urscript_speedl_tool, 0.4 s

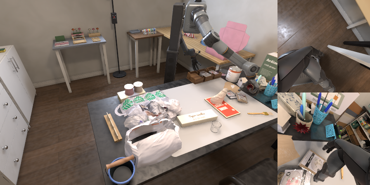R 855 740 1002, -24 97 5, 92 24 -31, 86, tips 16 -5 124, 28 98 125, 6 98 125, -13 40 67. L 756 914 1774, 39 41 -82, -3 -89 -46, 96, tips 17 13 122, 29 -106 123, 6 -107 125, -18 -107 121. Base. Camera 1570, -1 59 81, 100 1 0

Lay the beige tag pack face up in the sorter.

speedl(in_tool([0.009, 0.004, 0.098, -0.04, 0.03, -0.01]), a=5) # right
rq_move(16) # right
set_thumb([0.000, -0.005, 0.000]) # right
set_index([0.000, 0.005, 0.000]) # right
set_middle([0.000, 0.005, 0.000]) # right
set_ring([0.000, 0.000, 0.000]) # right
speedl(in_tool([0.000, 0.000, 0.000, 0.00, 0.00, 0.00]), a=5) # left
rq_move(0) # left
set_thumb([0.000, 0.000, 0.000]) # left
set_index([0.000, 0.000, 0.000]) # left
set_middle([0.000, 0.000, 0.000]) # left
set_ring([0.000, 0.000, 0.000]) # left
set_base([0.000, 0.000, 0.000])
